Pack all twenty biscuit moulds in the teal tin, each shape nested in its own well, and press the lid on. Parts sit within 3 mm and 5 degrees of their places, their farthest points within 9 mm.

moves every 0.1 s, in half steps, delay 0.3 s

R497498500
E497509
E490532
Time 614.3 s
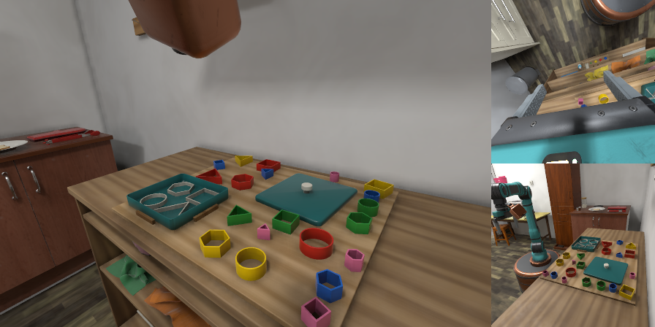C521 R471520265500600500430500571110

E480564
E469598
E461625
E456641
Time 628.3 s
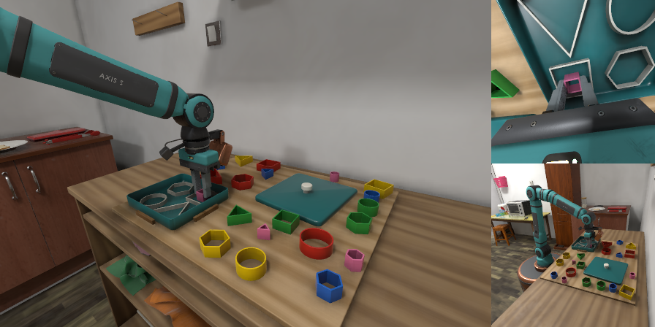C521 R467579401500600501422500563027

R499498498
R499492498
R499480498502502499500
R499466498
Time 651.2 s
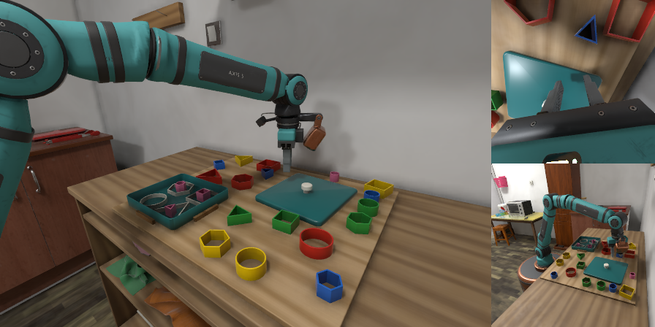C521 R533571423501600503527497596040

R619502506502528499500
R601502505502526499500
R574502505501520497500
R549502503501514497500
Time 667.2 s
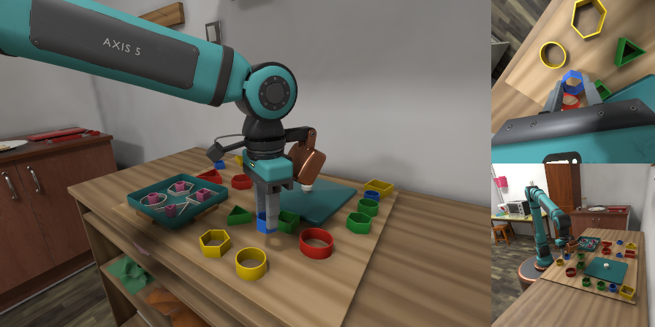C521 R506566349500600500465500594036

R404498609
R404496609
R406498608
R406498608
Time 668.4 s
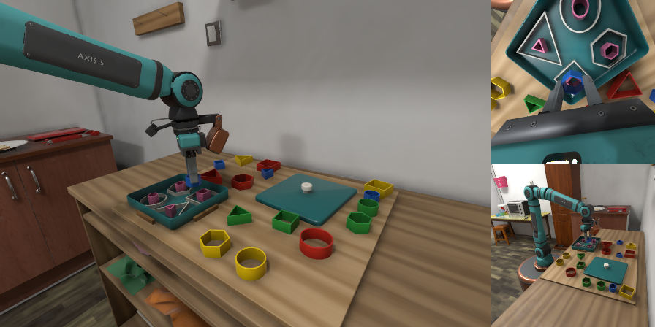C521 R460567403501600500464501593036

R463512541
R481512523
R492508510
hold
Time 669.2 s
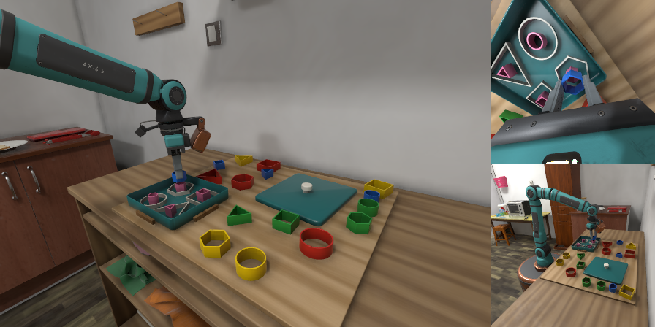C521 R447570418500600500464500593036

R501498498
hold
R501498496
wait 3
R499502497
R499508497
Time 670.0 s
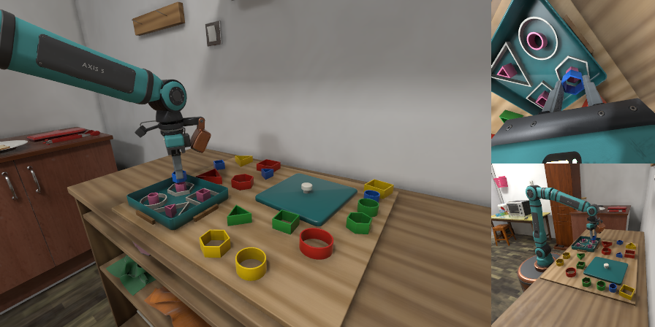C521 R447570418500600500464500593036

R499514497
R499520497499500497500
R499524497
R499524497
R501524498
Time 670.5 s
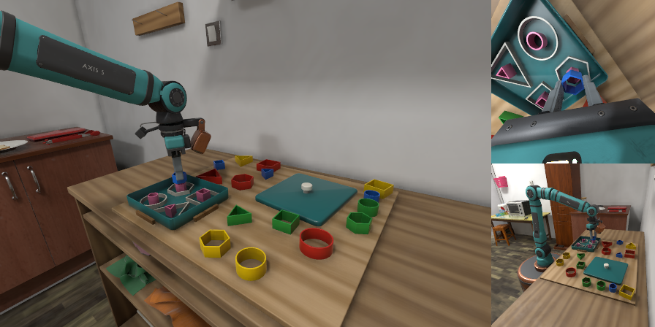C521 R447571418500600500464500593036

R501522498
R499520497
R498516499
hold
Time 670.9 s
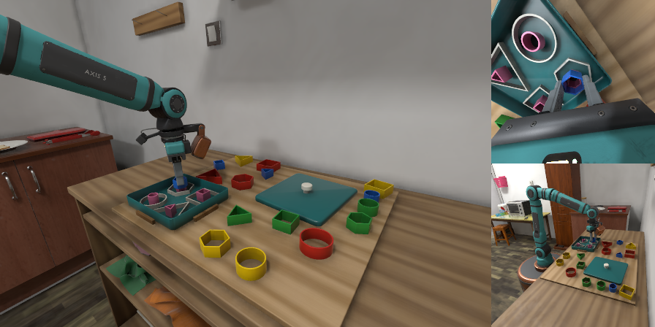C521 R447576417501600500464501593036

hold
hold
R501500498500500500510
R501500498500500500506
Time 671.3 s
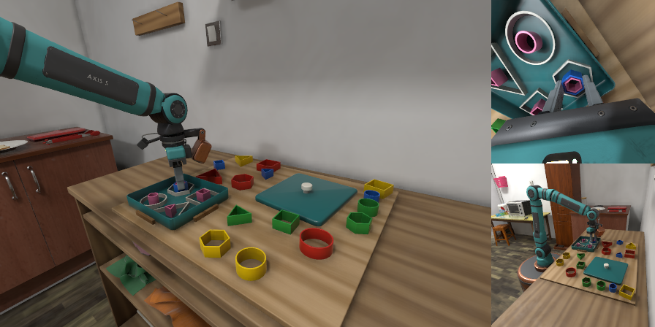C521 R447579417501600500464501593036

hold
hold
R498496499
R498486499
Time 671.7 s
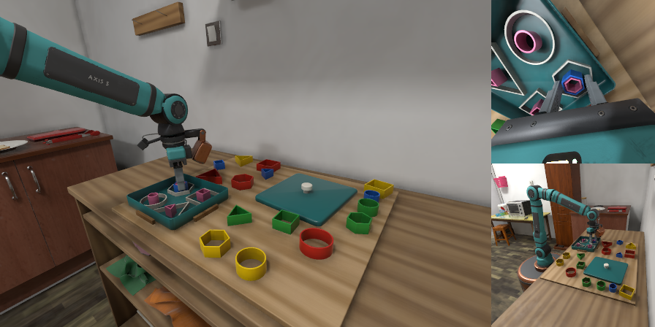C521 R448579417501600500464501593042

R499474497
R508458497
R522452493
R546458487
R570470484500500500507
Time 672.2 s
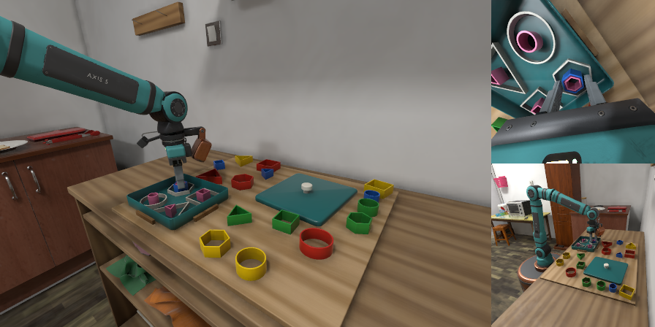C521 R448577418501600500464501593042

R597484477
R617490474
R631496471
R636496469
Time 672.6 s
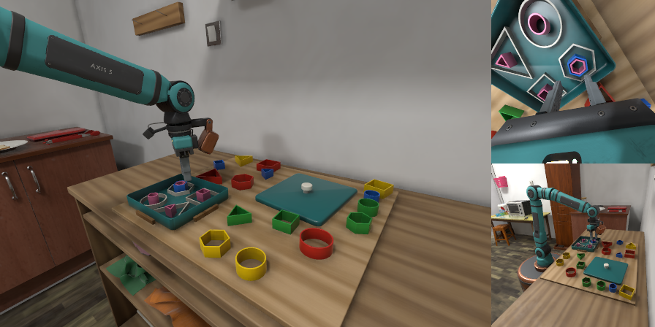C521 R455571416501600500464501593042

R636498469500500500500
R636498469
R636498469
R636498469
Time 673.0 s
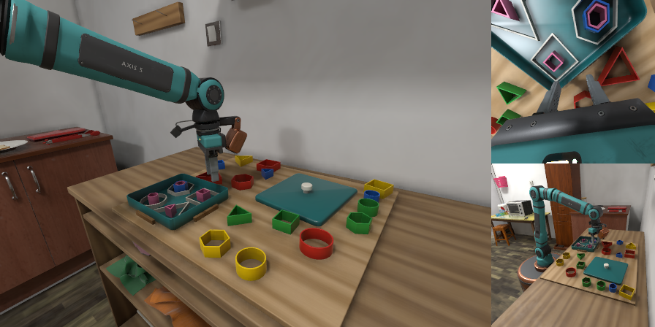C521 R477570411500600500464500593049

R636498469
R636498469
R636498469
R636498471
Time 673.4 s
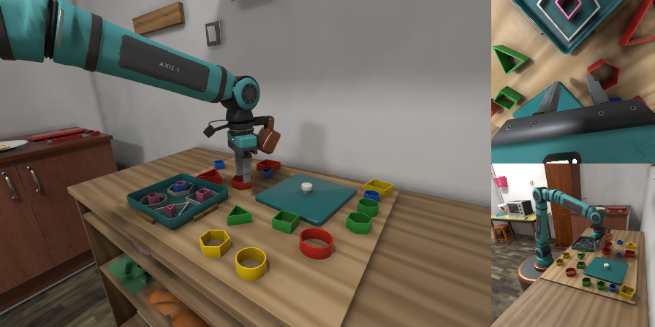C521 R499570407500600500464500593049

R636498471
R636498471
R636498471
R636498471
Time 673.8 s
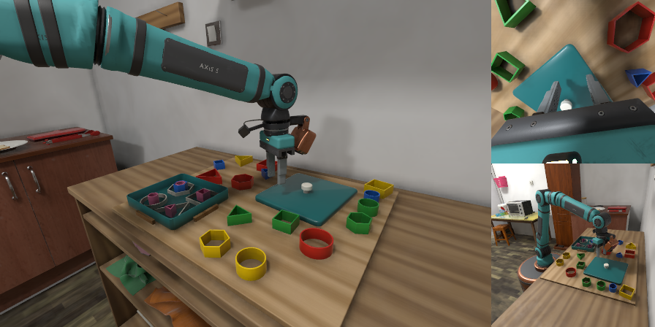C521 R522570402500600500464500593049

R634498468
R634498470
R634498470500500500500
R630500473
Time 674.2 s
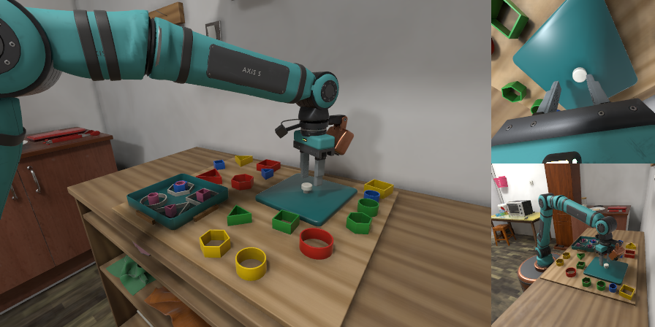C521 R545570397500600500464500593049

R619502475
R601504477
R575502484
R549502489
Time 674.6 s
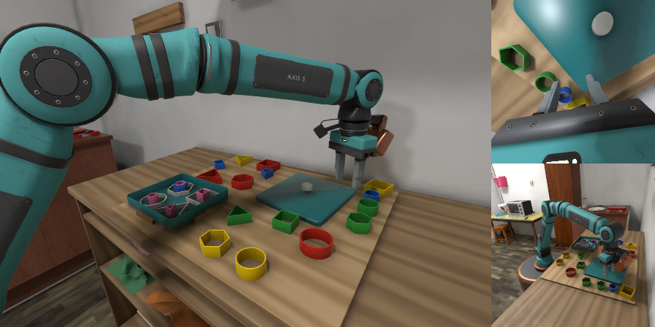C521 R567571392499600500464500593049

R526502495
hold
hold
hold
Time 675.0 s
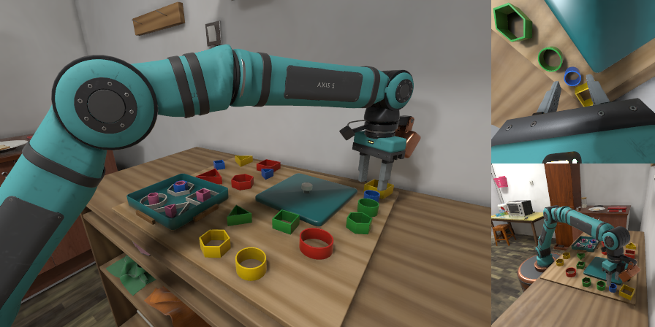C521 R580572389499600500464500593049

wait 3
R496496500
hold
hold
R496508500
R493520502
R493530502501500498500
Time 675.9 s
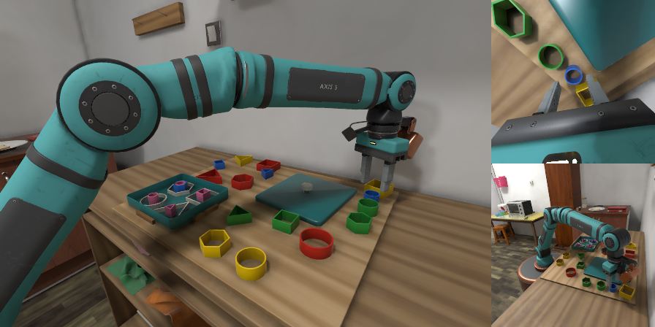C521 R581572389500600500464500593049

R495534502
R496528500
R498522499
hold
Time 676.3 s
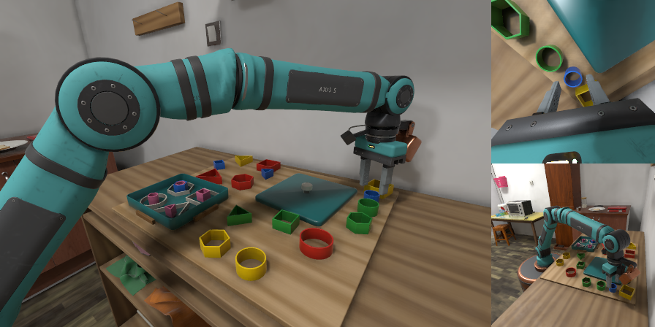C521 R580575389500600500464500593049

R498504499
hold
R497498501500500500484
hold
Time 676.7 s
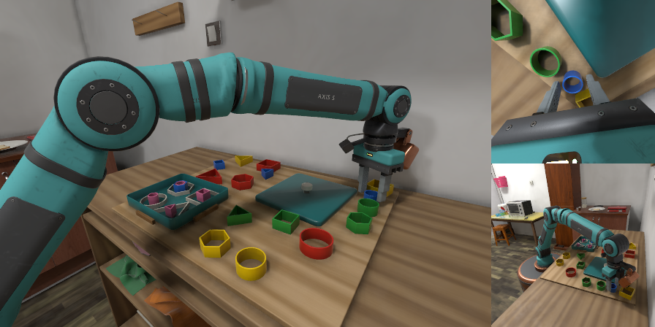C521 R580580389500600500464500593049

hold
hold
hold
R498496499500500500496
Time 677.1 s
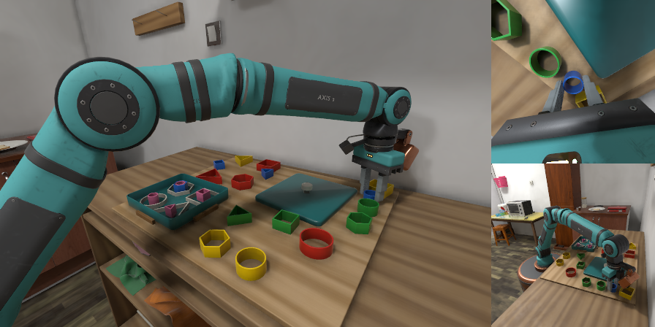C521 R580580390500600500464500593036

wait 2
R487484501
R473470503
R447448503
R425436506
R397434506
R377442508
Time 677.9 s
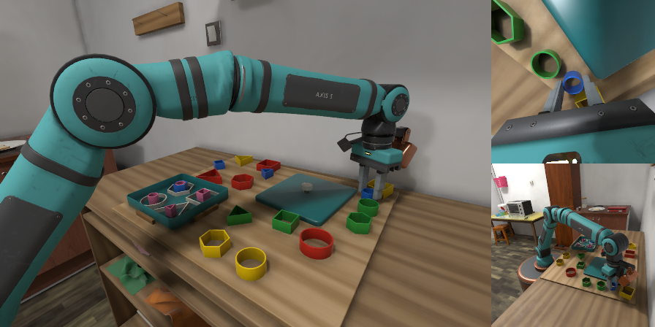C521 R578578390500600500464500593036

R363462510
R359478510
R358492508
R357496510
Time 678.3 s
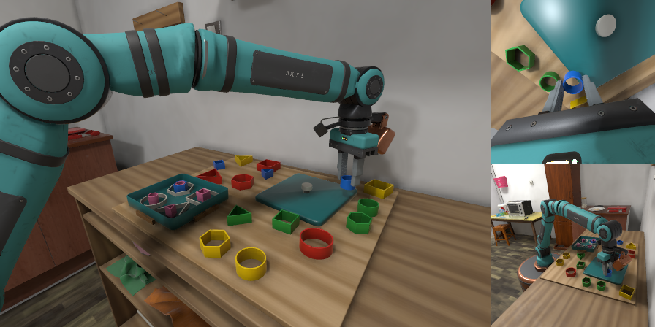C521 R562568391501600500464500593036

R358496508
R357496510
R357496509
R357496510
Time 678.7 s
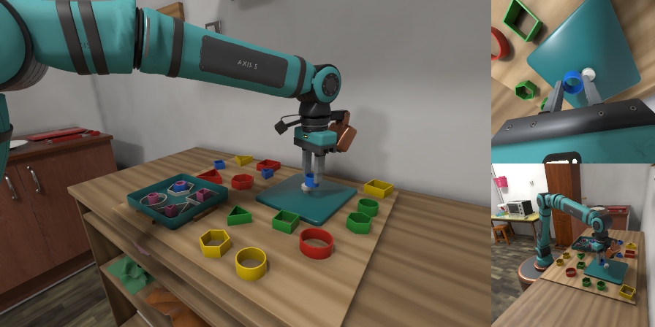C521 R539567392501600500464500593036

R357496509
R357498510
R360498508
R360498508
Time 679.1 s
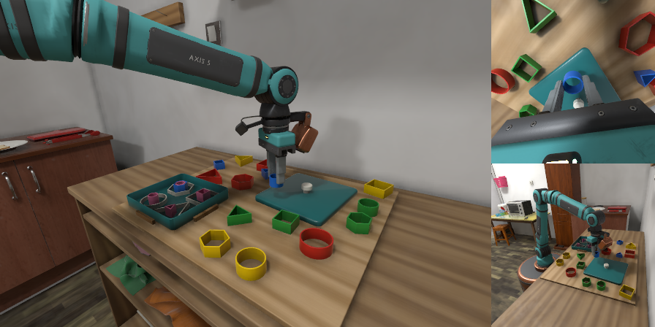C521 R515567394501600500464500593036

R358496508
R358496508
R357496510
R359498510
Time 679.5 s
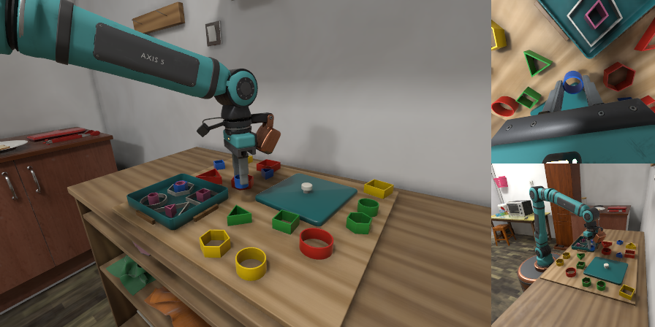C521 R492567395501600500464500593036

R360498508
R360498508
R360500508
R362502507
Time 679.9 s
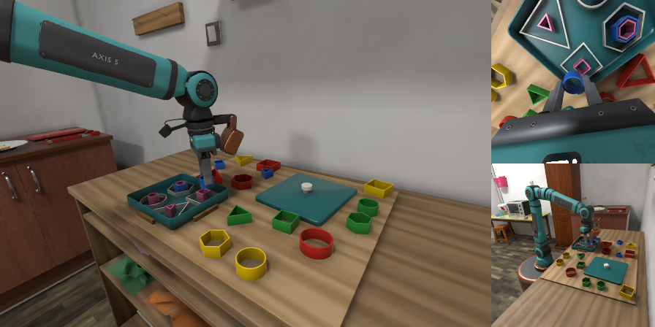C521 R469567397501600500464500593036

R376506506
R393510506
R421512504
R445514503
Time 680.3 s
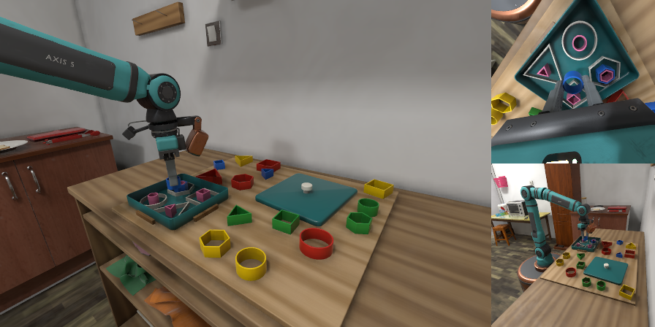C521 R446567399501600500464501593036

R470510501
R485506501
R496502500
hold
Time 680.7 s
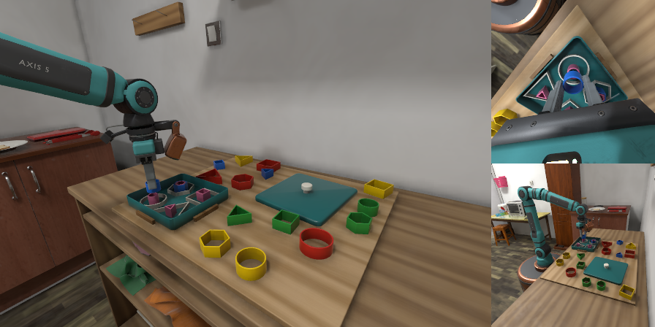C521 R433569399500600500464500593036

hold
hold
hold
R499498497
R501500496
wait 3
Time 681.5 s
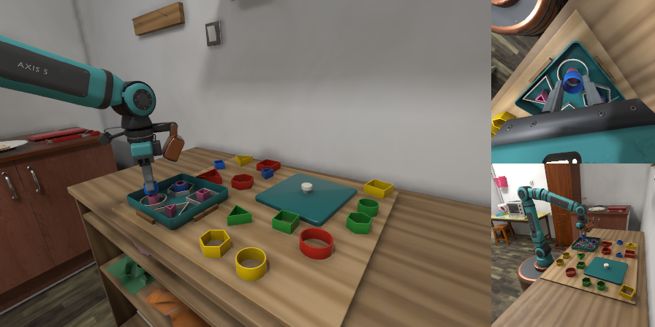C521 R432570400500600500464500593036

hold
R501502498
R501506498502500501500
R501514498
R498518499
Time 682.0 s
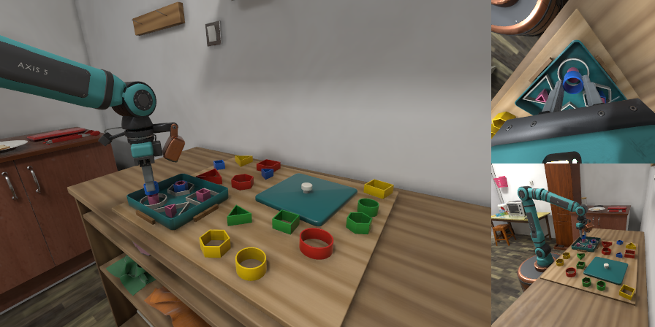C521 R433570399500600500464500593036

R498522499
R498524499
R499524497
R499524497
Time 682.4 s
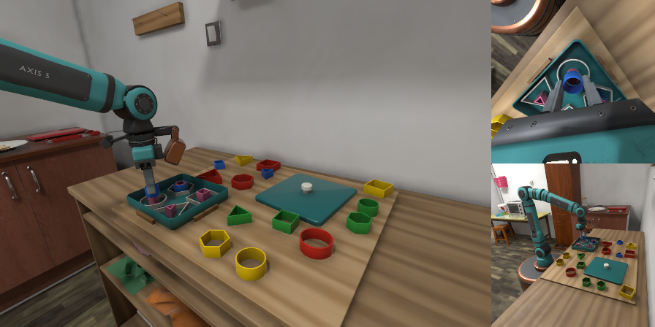C521 R433573399500600501464499593036

R499520497
R498516499
hold
R500504500
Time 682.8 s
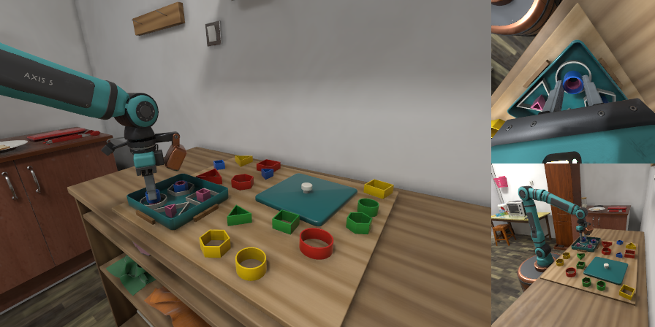C521 R433577399500600501464499593036

hold
hold
R499500497500500500510
R499500497500500500506
hold
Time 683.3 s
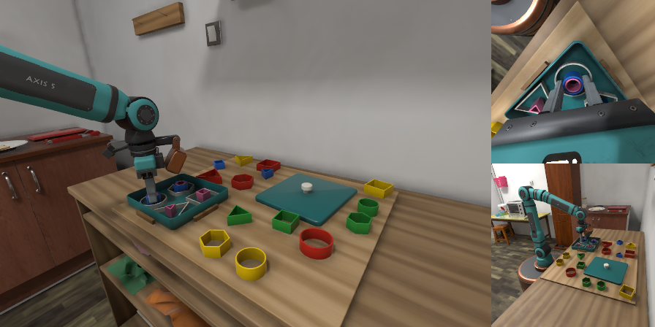C521 R433579399500600501464499593036

hold
R498492499
R498480499
R500466504
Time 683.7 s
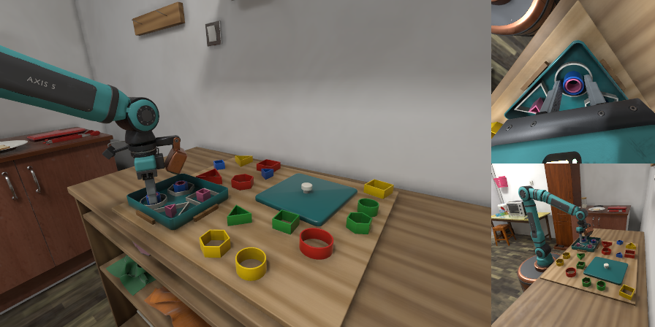C521 R433579399500600500464500593042

R506454511
R517454528
R530462550500502500500
R544478575500502500507
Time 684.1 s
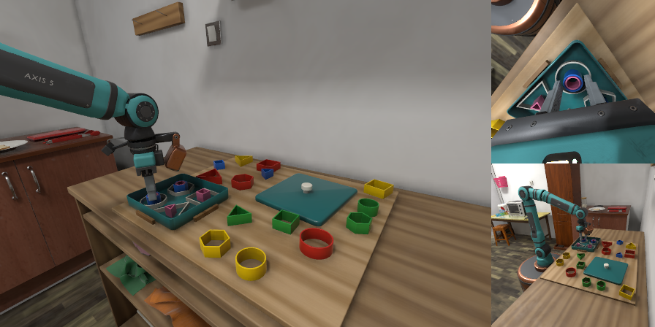C521 R433576400500600501464499593042

R556490594500504500500
R564496607
R568498615
R570498619500502500500
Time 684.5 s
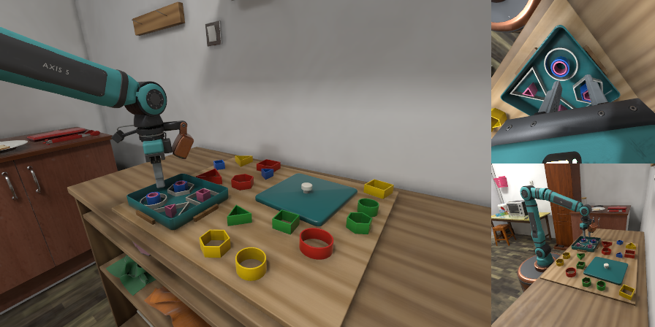C521 R438571408500600500465500594049

R570498619501504498500
R570498619
R569498618
R569498619500502500500
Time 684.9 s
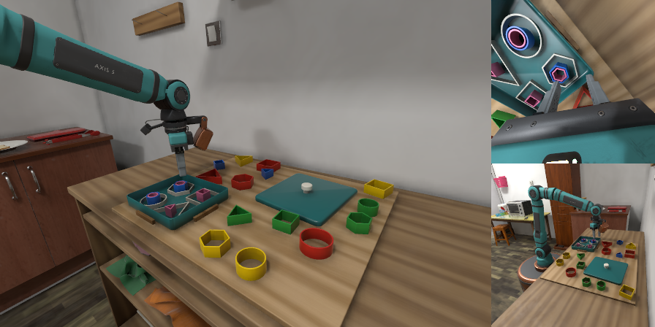C521 R449570427500600500466500594049

R569500619502504501500
R566502611
R558502597
R547502576500502500500
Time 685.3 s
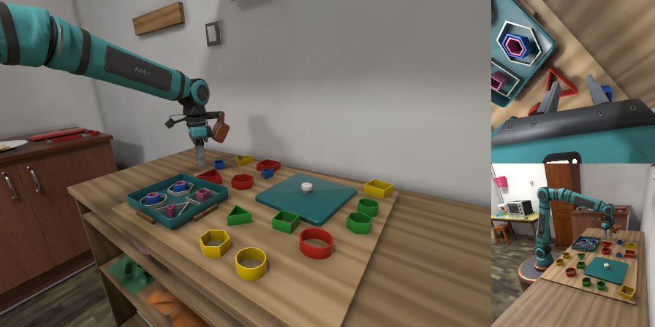C521 R461570447500600500468500595049

R533504555
R519504531
hold
R503500503
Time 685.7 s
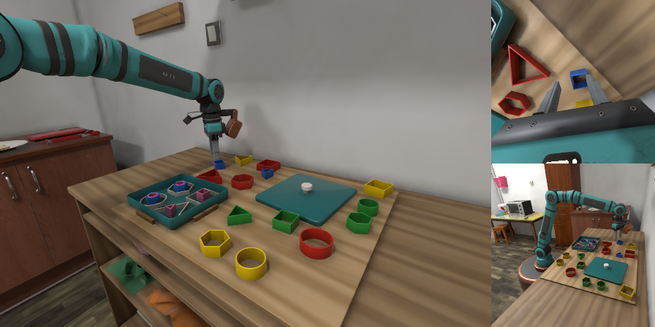C521 R470571463500600500470500595049

hold
hold
R501508498
R499520497
R499530496
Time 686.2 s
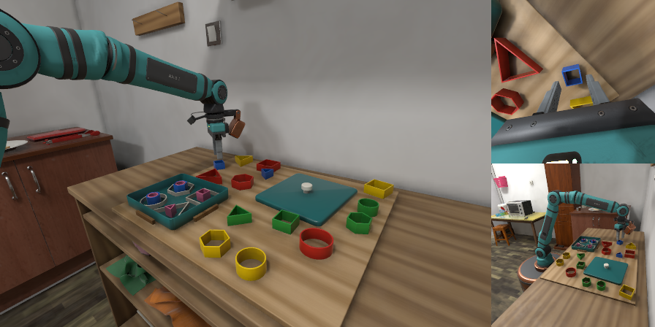C521 R472572466500600500470500595049

R499536496
R501530498
R501522498
R501512498
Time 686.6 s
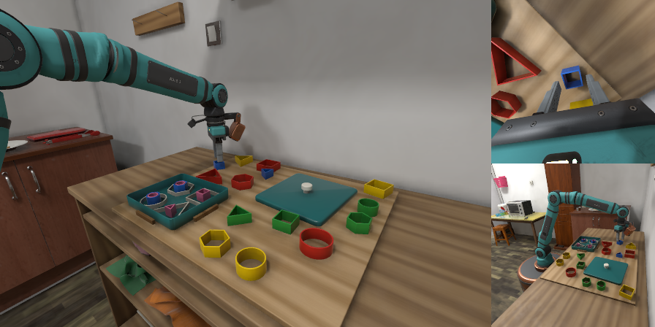C521 R472576466500600500470500595049

hold
hold
hold
R499498497501500498484
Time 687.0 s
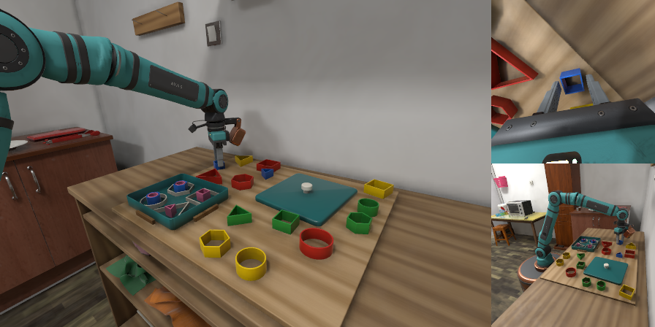C521 R472580466500600500470500595049

hold
hold
hold
hold
R501498498500500500496
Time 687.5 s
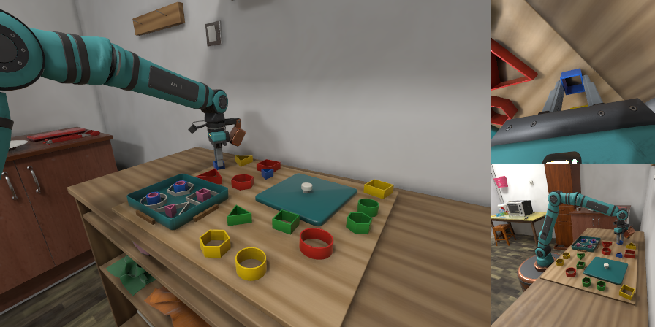C521 R472580466500600500470500595036

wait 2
R499484489500496500500
R497470476500492500500
R494448452500484500500
R493436426500478500500
R493434400500472500500
R492442380500470500500
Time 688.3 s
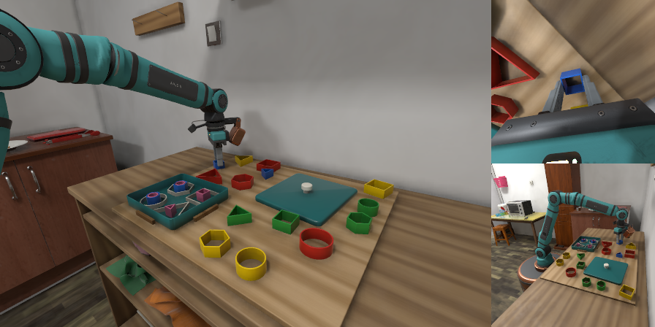C521 R472579465500600500468500595036

R491462369500470500500
R490480363500470500500
R491492364500468500500
R490498363500468500500
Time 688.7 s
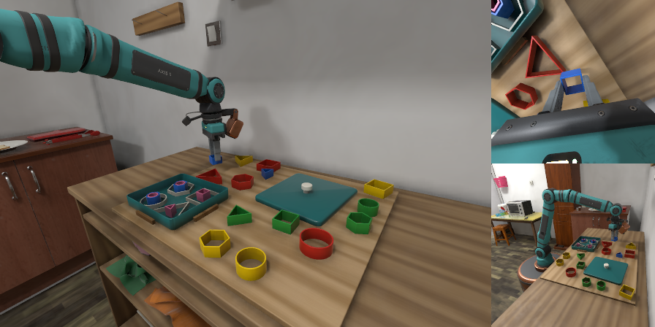C521 R471569451500600500455500589036

R491500363500468500500
R490502367500470500500
R491506379500470500500
R492510396497472500500
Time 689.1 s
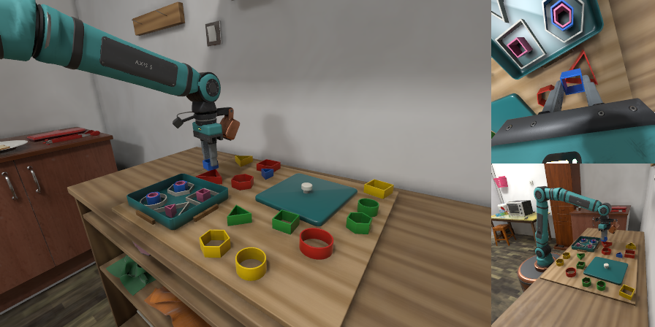C521 R470567429500600501440500580036

R494512421497476500500
R495512447497482500500
R496510471
R497508487500496500500
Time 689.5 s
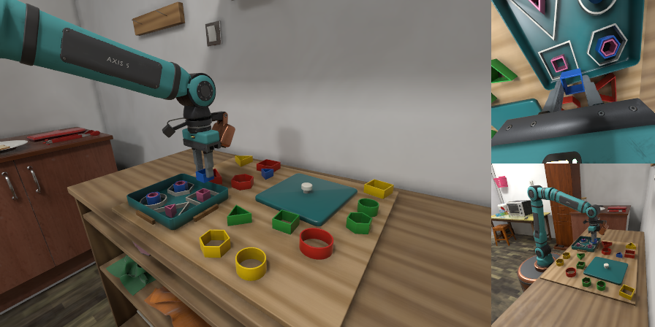C521 R468568408500600501427499568036

hold
R499500498
hold
hold
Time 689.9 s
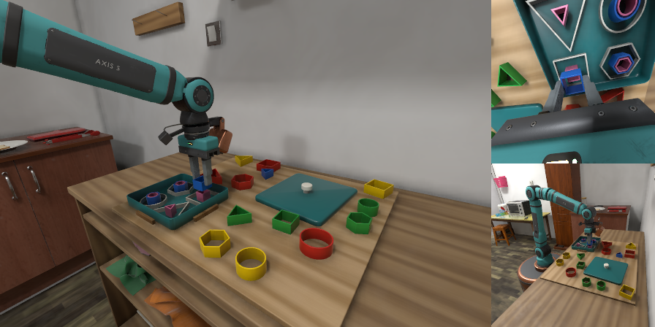C521 R468570402500600500422500562036

R499502498
R499508498500502500500
R499514498
R499518498
R497522500
